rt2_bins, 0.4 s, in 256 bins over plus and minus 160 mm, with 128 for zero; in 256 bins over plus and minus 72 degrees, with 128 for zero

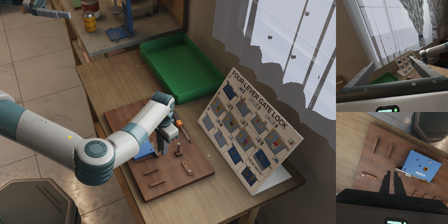R 517 -585 81, 0 1 -100, 14 99 1, 13. L 557 -101 512, 56 -83 -7, -83 -55 -12, 128. Base. Camera -51 -1135 1125, 51 47 -72, 67 -74 0

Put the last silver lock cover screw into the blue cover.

0 139 89 127 128 128 198 230 128 128 128 128 128 128 0 128 128 128
